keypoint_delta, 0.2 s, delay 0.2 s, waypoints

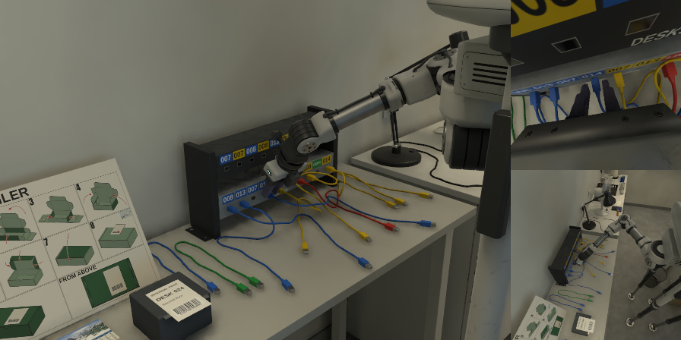R 19 608 1336, -38 82 43, 75 0 66, 24. Camera 1457, -1 38 93, 100 3 0

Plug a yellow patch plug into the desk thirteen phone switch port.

R544460475495500487488500494
